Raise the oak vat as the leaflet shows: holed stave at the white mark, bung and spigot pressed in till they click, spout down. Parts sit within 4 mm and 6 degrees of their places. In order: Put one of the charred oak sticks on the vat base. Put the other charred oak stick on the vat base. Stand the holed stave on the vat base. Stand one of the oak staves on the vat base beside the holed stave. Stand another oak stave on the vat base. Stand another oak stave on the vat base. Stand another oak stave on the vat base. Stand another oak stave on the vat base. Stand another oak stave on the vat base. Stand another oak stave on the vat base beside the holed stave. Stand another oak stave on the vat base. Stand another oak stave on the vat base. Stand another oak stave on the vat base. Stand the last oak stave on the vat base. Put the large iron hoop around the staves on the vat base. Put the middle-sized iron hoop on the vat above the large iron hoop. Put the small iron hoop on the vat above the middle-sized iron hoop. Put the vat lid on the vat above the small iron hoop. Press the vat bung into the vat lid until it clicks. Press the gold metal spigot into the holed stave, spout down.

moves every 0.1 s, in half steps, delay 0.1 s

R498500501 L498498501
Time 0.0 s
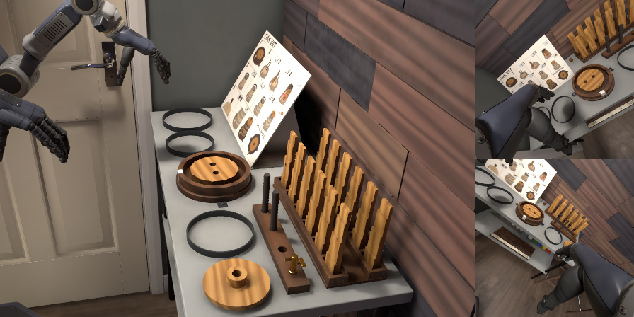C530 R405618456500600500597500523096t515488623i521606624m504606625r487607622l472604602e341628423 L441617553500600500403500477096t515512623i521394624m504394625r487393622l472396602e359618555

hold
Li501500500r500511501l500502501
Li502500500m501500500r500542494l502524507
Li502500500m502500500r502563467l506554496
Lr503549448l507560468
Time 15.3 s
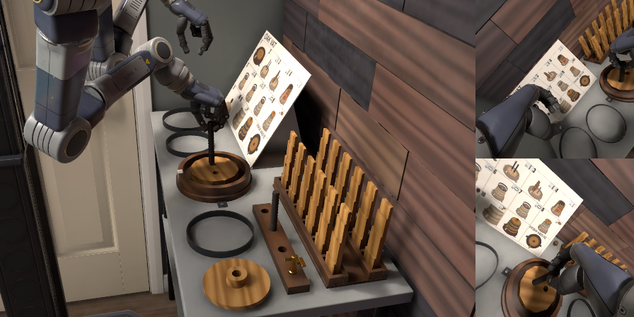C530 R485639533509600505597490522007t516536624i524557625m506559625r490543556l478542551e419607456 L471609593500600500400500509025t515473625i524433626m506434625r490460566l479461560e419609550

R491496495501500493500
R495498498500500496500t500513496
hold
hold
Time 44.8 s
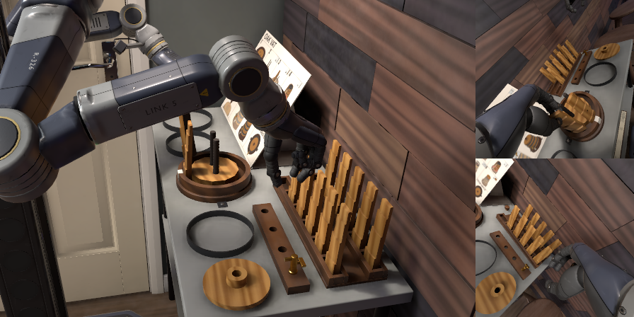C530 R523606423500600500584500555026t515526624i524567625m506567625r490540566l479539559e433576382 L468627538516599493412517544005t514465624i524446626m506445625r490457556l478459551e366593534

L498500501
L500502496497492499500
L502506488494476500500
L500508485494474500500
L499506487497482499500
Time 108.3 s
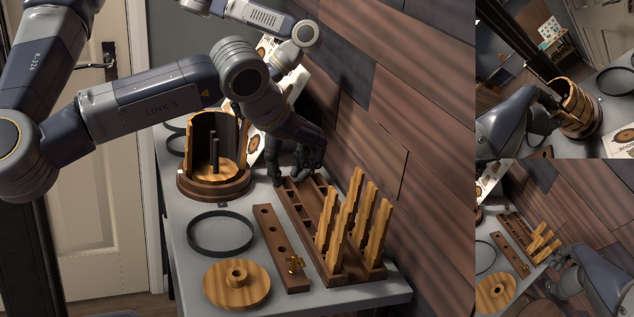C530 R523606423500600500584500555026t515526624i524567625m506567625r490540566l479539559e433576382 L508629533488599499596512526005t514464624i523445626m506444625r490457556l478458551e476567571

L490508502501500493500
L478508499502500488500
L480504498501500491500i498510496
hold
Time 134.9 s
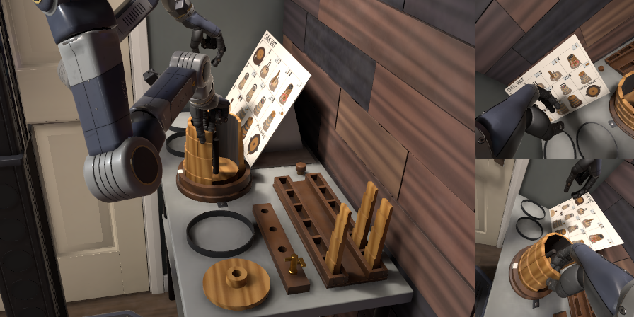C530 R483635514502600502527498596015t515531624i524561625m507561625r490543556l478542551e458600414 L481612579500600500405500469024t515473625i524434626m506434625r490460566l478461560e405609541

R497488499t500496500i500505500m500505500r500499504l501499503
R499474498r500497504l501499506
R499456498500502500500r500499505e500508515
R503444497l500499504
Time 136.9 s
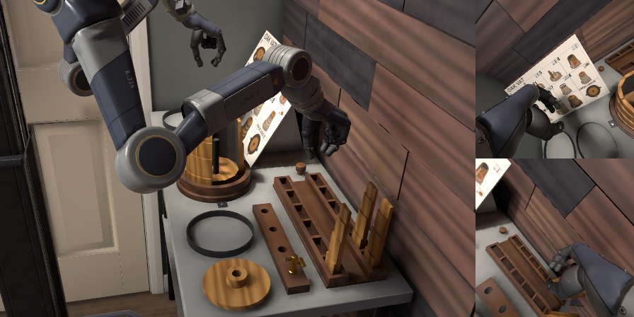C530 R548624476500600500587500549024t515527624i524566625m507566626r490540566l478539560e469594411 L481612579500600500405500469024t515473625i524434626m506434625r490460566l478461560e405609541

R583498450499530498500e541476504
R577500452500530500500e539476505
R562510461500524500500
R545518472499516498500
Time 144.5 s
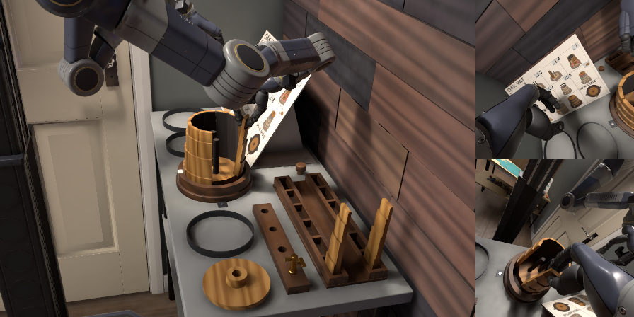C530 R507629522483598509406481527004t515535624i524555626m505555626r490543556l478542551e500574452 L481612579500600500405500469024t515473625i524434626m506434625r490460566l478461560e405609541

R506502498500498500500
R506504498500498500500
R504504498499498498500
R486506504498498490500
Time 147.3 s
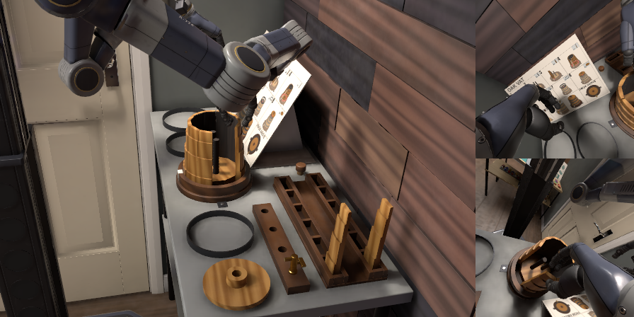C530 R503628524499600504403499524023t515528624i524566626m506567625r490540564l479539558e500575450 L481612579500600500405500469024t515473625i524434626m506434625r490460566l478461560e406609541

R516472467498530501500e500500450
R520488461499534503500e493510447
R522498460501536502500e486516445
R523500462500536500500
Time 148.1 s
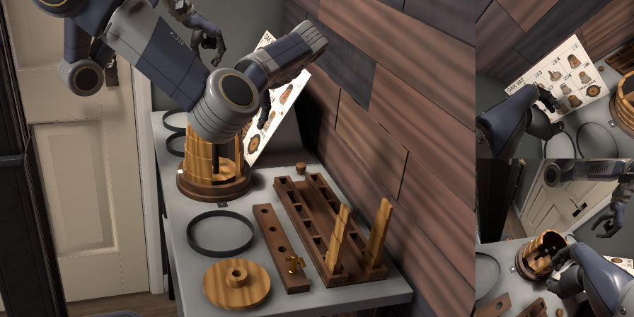C530 R512623508500600503427498568024t515528624i524566626m506567625r490540566l479539560e496578428 L481612579500600500405500469024t515473625i524434626m506434625r490460566l478461560e405609540

R523500462498536501500
R523500462498536501500e477508460
R521498463500536500500
R520500461500536500500
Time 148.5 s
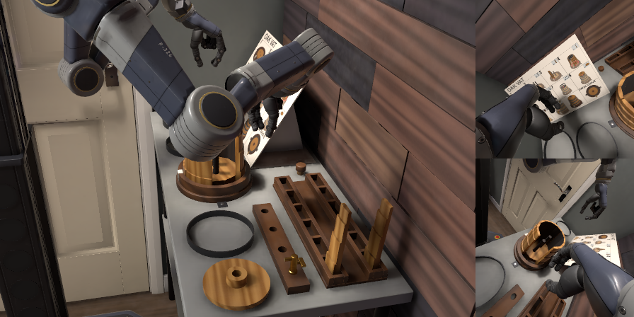C530 R518623500500600502449498586024t515528624i524566626m506567625r490540566l479539560e489582419 L481612579500600500405500469024t515473625i524434626m506434625r490460566l478461560e405609541

R520500461497534499500
R522500460497534499500
R521500463498536501500
R521498463500536500500
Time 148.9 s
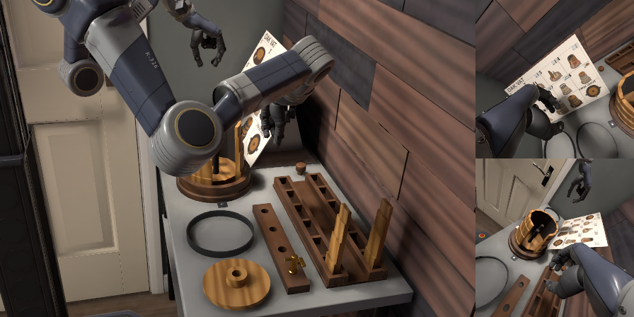C530 R523623491501600501474499597024t515528624i524566626m506567625r490540566l479539560e482585412 L481612579500600500405500469024t515473625i524434626m506434625r490460566l478461560e406609541

R521500463500536500500e471506478
R523500462498536501500
R522500460498536501500
R521498463500536500500
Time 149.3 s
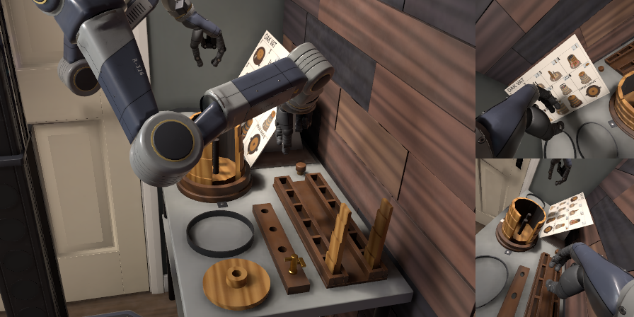C530 R528623482500600500502500600024t515528624i524566626m506567625r490540566l479539560e476586407 L481612579500600500405500469024t515473625i524434626m506434625r490460566l478461560e405609541

R521498463499536498500
R522500460499536498500
R522500460500536500500
R523500462500536500500
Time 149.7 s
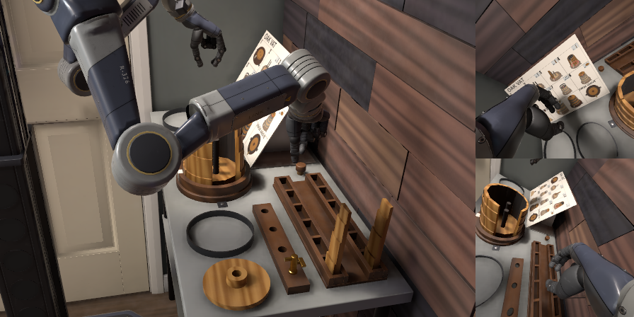C530 R534624474500600500530500595024t515528624i524566626m506567625r490540566l479539560e469589404 L481612579500600500405500469024t515473625i524434626m506434625r490460566l478461560e405609540

R521500463500536500500e481506491
R521498463500536500500
R523498462499536498500
R521500463500536500500
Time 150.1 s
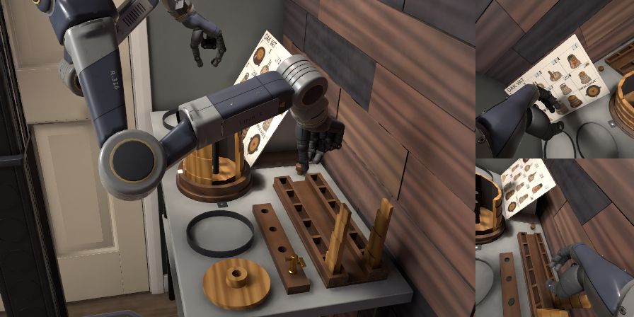C530 R539624465500600500555499583024t515528624i524566626m506567625r490540566l479539560e464591403 L481612579500600500405500469024t515473625i524434626m506434625r490460566l478461560e406609541

R521500463500536500500
R522498460499536498500
R522498460499536498500
R521500463500536500500
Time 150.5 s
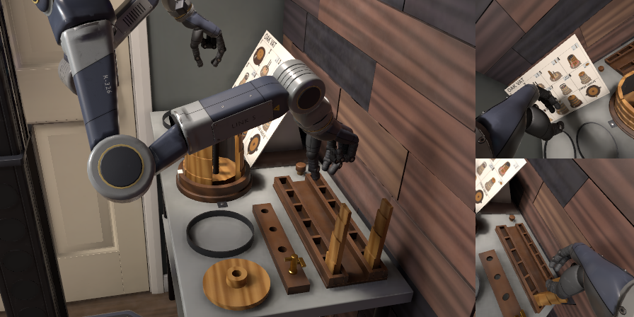C530 R545624456501600500576499565024t515528624i524566626m506567625r490540566l479539560e460593403 L481612579500600500405500469024t515473625i524434626m506434625r490460566l478461560e406609541

R521500463500536500500
R523500462500536500500
R523502462500534500500e503498501
R519508464500534500500e501500502
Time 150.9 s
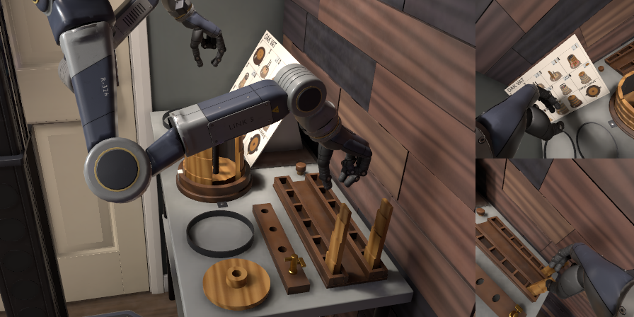C530 R550624448500600501591499542024t515528624i524566626m506567625r490540566l479539560e459595405 L481612579500600500405500469024t515473625i524434626m506434625r490460566l478461560e406609541

R518516466497532499500
R511524480497520499500
R502524495500508500500
R497514499
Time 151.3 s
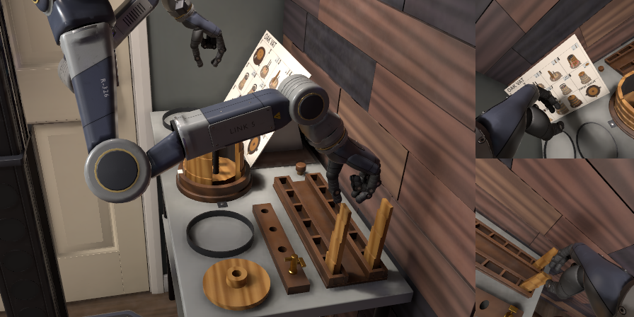C530 R554628442500600500597499524024t515528624i524566626m506567625r490540566l479539560e459596406 L481612578500600500405500469024t515473625i524434626m506434625r490460566l478461560e406609541

hold
hold
R498498501
R498500501
R498506501
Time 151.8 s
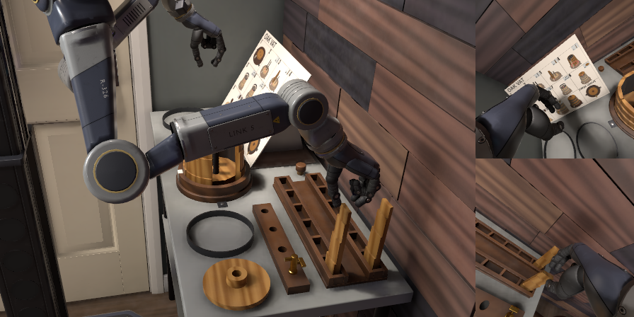C530 R554630442500600500597500523024t515528624i524566626m506567625r490540566l479539560e458596407 L481612578500600500405500469024t515473625i524434626m506434625r490460566l478461560e406609541

R497512503
R497522503
R497530503498502501500t500505500i500495500m500496500
R496526502
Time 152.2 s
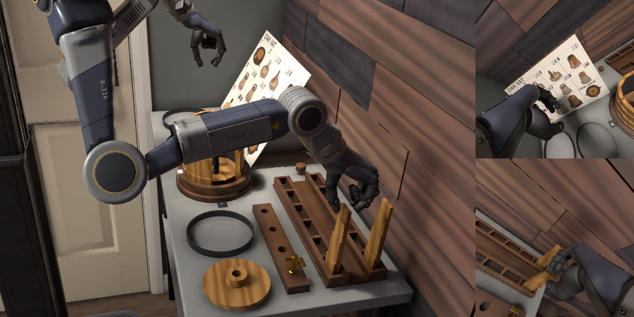C530 R554634442500600500597500523023t515528624i524566626m506567625r490540566l479539560e457597408 L481612579500600500405500469024t515473625i524434626m506434625r490460566l478461560e406609541

R498516501t500505500i500494500m500495500
R498508501t500505500i500494500m500495500
Rt500505500i500494500m500495500
Rt500505500i500494500m500495500
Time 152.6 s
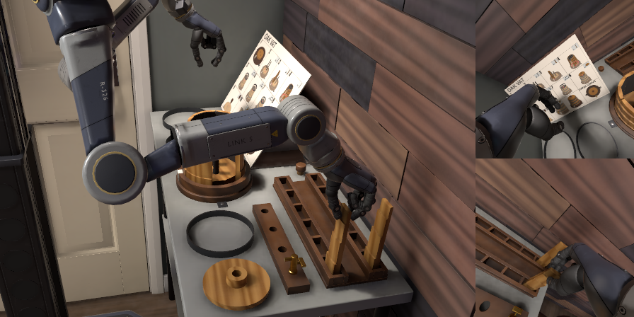C530 R554637442500600500597500522010t515534625i524558626m506560625r490540566l479539560e456598409 L481612579500600500405500469024t515473625i524434626m506434625r490460566l478461560e406609541

Rt500500499i499499499m500495500
Rt500503499i499497499m500499500
Rt501510497i499495498m500498498r500500499l500500499
Rt502517495i499492498m499496497r500500497l500500497
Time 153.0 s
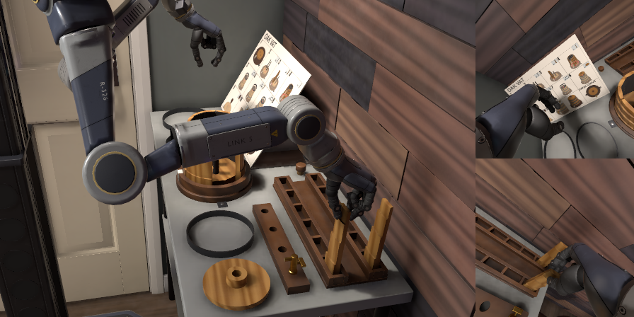C530 R554637442500600500597500522007t515534625i524556626m507557626r490540566l479539560e456598409 L481612579500600500405500469024t515473625i524434626m506434625r490460566l478461560e406609541

R497496499t502519493i498491497m499493496
R497486499m499492496r500500497l501500497
R498472501i498490496r500500497
R497454503500498500500l501501498
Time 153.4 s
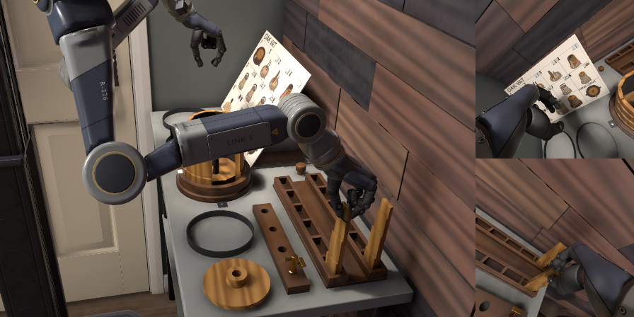C530 R554635442500600500597500522005t514537624i524556626m506558625r490540562l479540556e456598409 L481612579500600500405500469024t515473625i524434626m506434625r490460566l478461560e406609541

R492442508500494500500r500500497l500500498e516482480
R483452520500486500500e510486483
R471472534500476500500i497491497r500501497l500500498e502494490
R465488545500468500500e498498494
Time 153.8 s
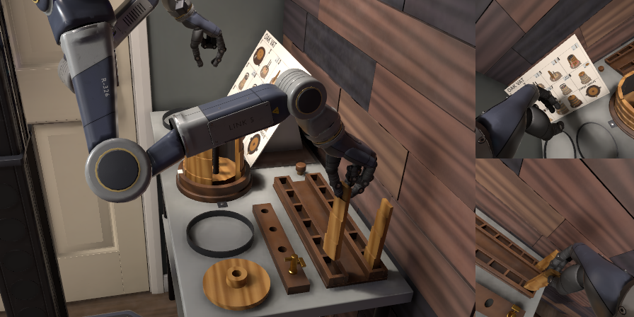C530 R552625446500600500595500530004t514537624i525555626m506558625r490540559l479540554e459595406 L481612578500600500405500469024t515473625i524434626m506434625r490460566l478461560e406609541

R464496548500464500500
R462498549500464500500t503517494i498490496r499501499l500501499
R462498549500464500500
R462500549501464502500
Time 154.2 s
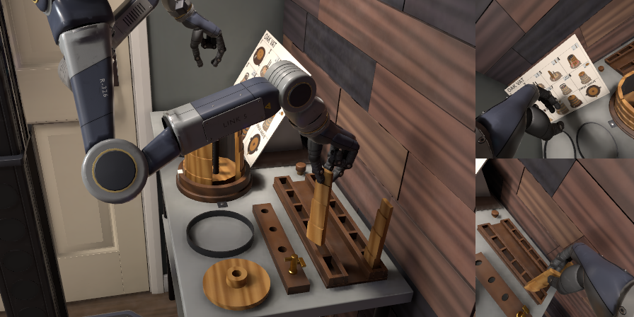C530 R544625456501600499584500554004t514537624i524555626m506558625r490541557l478541552e457596405 L481612579500600500405500469024t515473625i524434626m506434625r490460566l478461560e406609541

R462500549501464502500r500501499l500501499
R460498549500464500500
R460498549500464500500e511492495
R462498549500464500500
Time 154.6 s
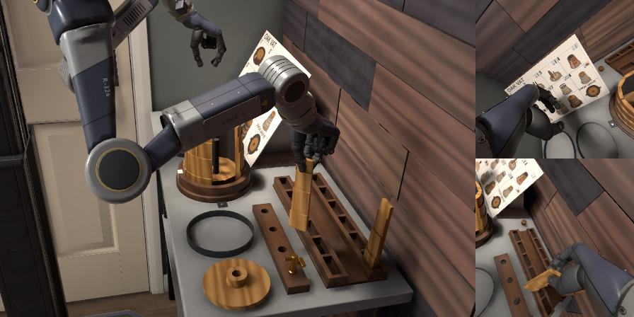C530 R536625467500600499566500575004t514537624i524555626m506557625r490542556l478542551e458595405 L481612579500600500405500469024t515473625i524434626m506434625r490460566l478461560e406609541

R463498546500464500500
R459500548501464502500
R459500548501466502500
R462498549500464500500
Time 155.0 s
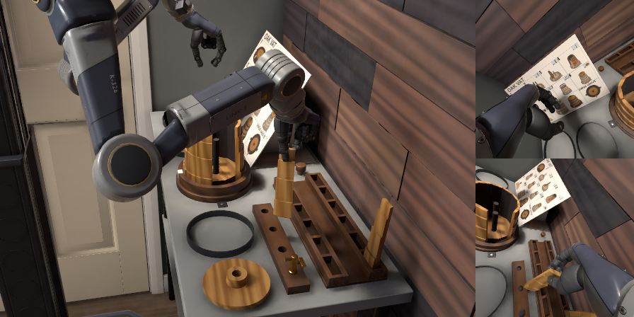C530 R527625477500600499542501591004t514537624i524555626m506557625r490542556l478542551e461594405 L481612579500600500405500469024t515473625i524434626m506434625r490460566l478461560e406609541

R461498547500464500500
R461500547500464500500
R461500547502464499500e532488508
R461498547503466501500
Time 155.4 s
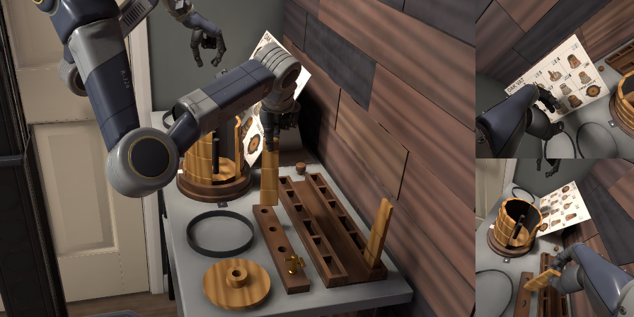C530 R519625488500600499515501599004t514537624i524555626m506557625r490542556l478542551e467593407 L481612579500600500405500469024t515473625i524434626m506434625r490460566l478461560e406609541

R461498547501466502500
R461498547500464500500
R460498545500464500500
R462500544503464501500
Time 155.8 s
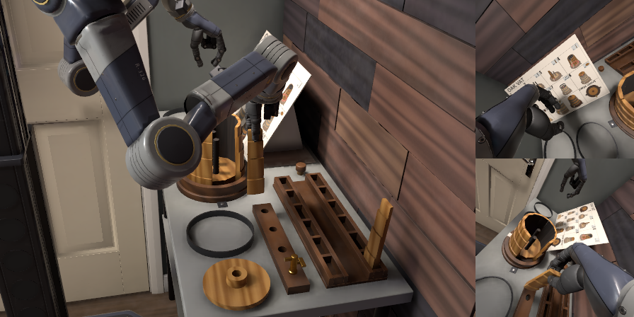C530 R511625498500600499488501599004t514537624i524555626m506557625r490542556l478542551e474590410 L481612579500600500405500469024t515473625i524434626m506434625r490460566l478461560e406609541

R463500542503466501500
R468502533507468501500
R474504526513468505500
R480504519514470507500
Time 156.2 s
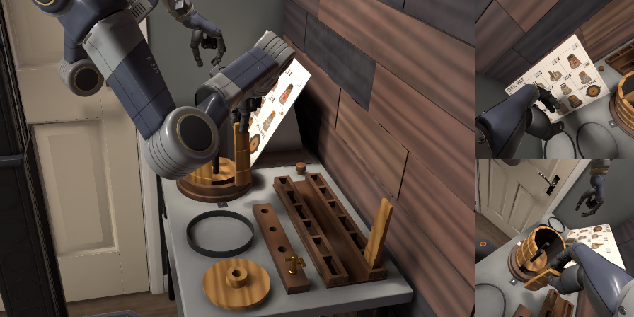C530 R504625507499600503463496593004t514537624i524555626m506557625r490542556l478542551e480589416 L481612579500600500405500469024t515473625i524434626m506434625r490460566l478461560e405609541

R486504513514474507500
R490504507514480507500
R492504506510488504500e504498505
R494502502505492502500
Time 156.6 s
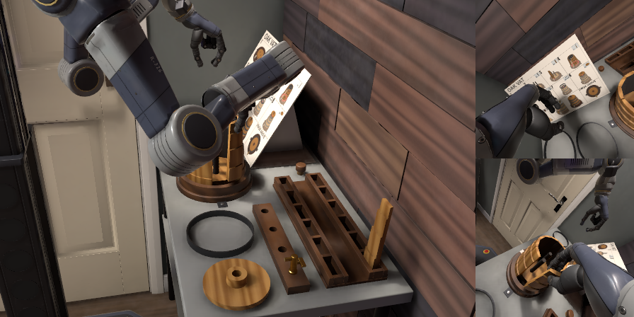C530 R501627510492599513447485584004t514537624i524555626m506557625r490542556l478542551e481590420 L481612579500600500405500469024t515473625i524434626m506434625r490460566l478461560e405609541

R496500500
hold
R498500501500500500500
hold
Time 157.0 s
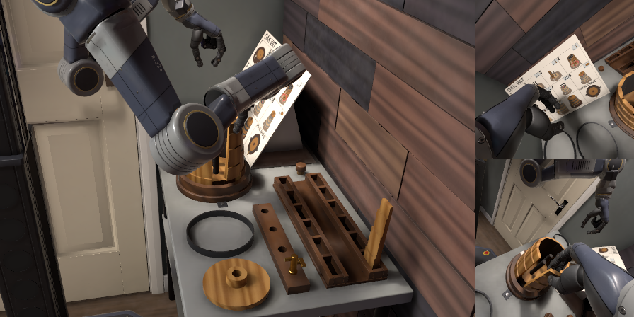C530 R500627510491599514445483582004t514537624i524555626m506557625r490542556l478542551e482589420 L481612579500600500405500469024t515473625i524434626m506434625r490460566l478461560e405609541

hold
R500500506500500504500
R505502511498500510500
R505506511499498507500
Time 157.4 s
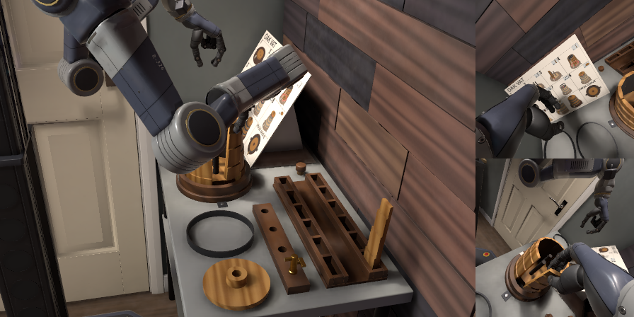C530 R501627512488598514446482582004t514537624i524555626m506557625r490542556l478542551e483589421 L481612579500600500405500469024t515473625i524434626m506434625r490460566l478461560e405609541

R503506507501494502500
R501506502501494502500
R503504497500496500500
R505502496
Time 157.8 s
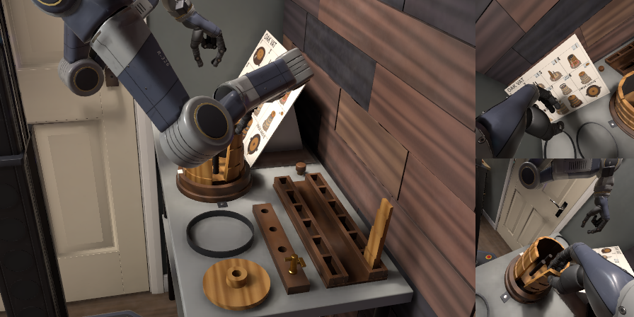C530 R502629513485598513443481580004t514537624i524555626m506557625r490542556l478542551e485588424 L481612579500600500405500469024t515473625i524434626m506434625r490460566l478461560e405609541

R505502496500498500500
R505504496500498500500
R503504497499498498500
R491504508492498492500
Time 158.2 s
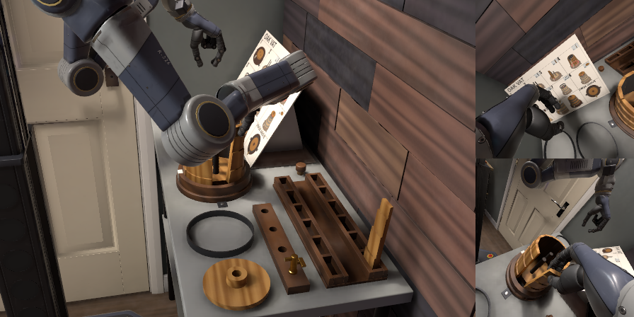C530 R503630512485598512442481579004t514537624i524555626m506557625r490542556l478542551e486587424 L481612579500600500405500469024t515473625i524434626m506434625r490460566l478461560e405609540

R478506520488498488500
R483504516492500491500
R492500506
hold
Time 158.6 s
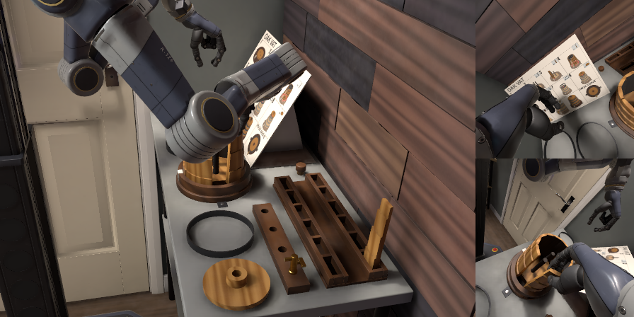C530 R501631515491599506440490580004t514537624i524555626m506557625r490542556l478542551e487587426 L481612579500600500405500469024t515473625i524434626m506434625r490460566l478461560e405609540

hold
hold
hold
R494504502497500499500
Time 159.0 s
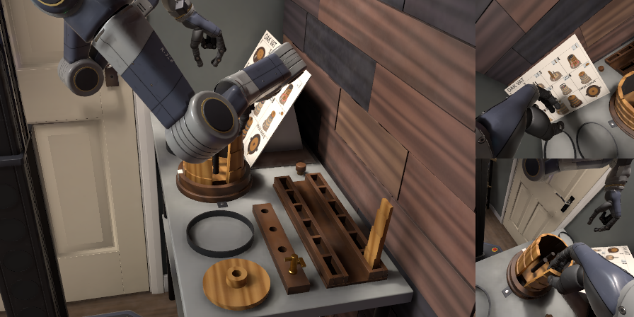C530 R501631515491599506441490580004t514537624i524555626m506557625r490542556l478542551e487587426 L481612579500600500405500469024t515473625i524434626m506434625r490460566l478461560e405609541

R492508506497498497500
R491512508495498493500
R489514511492498492500
R489514509493498494500
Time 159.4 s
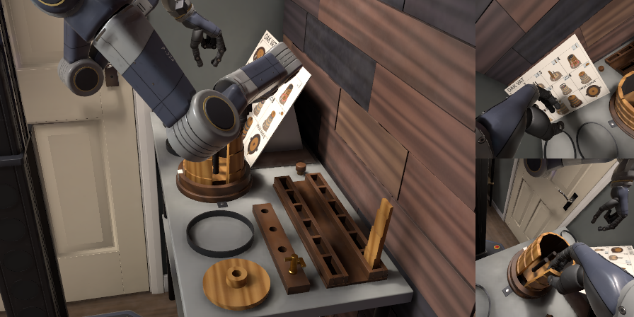C530 R500633516494600503440494579004t514537624i524555626m506557625r490542556l478542551e488587427 L481612579500600500405500469024t515473625i524434626m506434625r490460566l478461560e405609541

R492510506496498495500t503513496i498493497m500494498r500501500
R493504505t501504499i499497499m500498499r500501500
R496500502t500499500i500501500m500501500r500499500
Rt500498500i500502500m500502500r500499500
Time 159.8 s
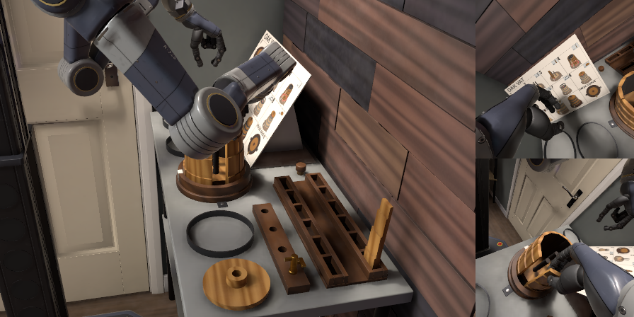C530 R499635518497600500438498579006t514536625i524556626m506558625r490543556l478542551e489587429 L481612579500600500405500469024t515473625i524434626m506434625r490460566l478461560e405609541

Rt500497500i500503500m500503500
Rt500497500i500503500m500504500
Ri500504500m500502500r500500501l500500501
Ri500504500r500500503l500498504
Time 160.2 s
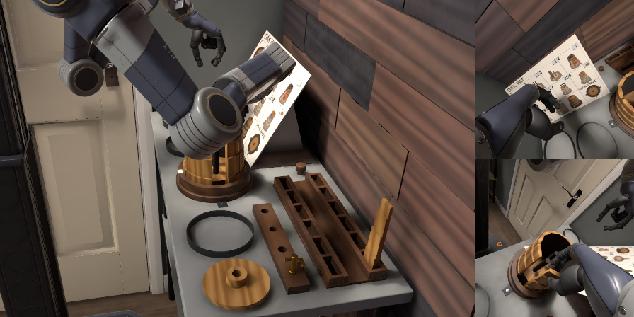C530 R499635517497600500438498579013t514532625i524559626m506562625r490542556l478542551e489587429 L481612579500600500405500469024t515473625i524434626m506434625r490460566l478461560e405609541

R497498499t501497500i500505500m500502500r500499504l500499503
R497486499t501495500i500505500m500504500r500499507l501498505
R499472498t501496500r500499505l500500503
R502454495500502500500r500499505l500500503e517480493
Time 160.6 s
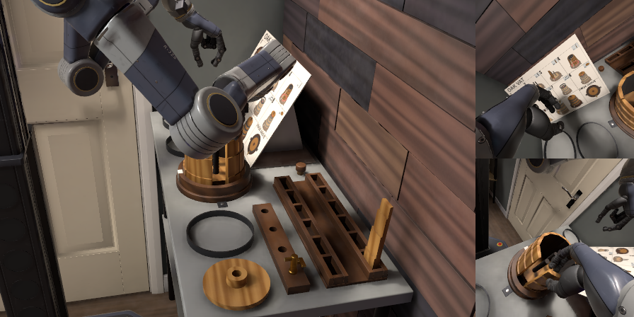C530 R499633517497600500438498579021t515528625i524565626m506565625r490541562l478540556e489586429 L481612579500600500405500469024t515473625i524434626m506434625r490460566l478461560e405609541

R505442491500506500500m500501500r500500502l500500502
R519452479500516500500r500500502
R533474466500528500500
R542490456498534501500l501500501
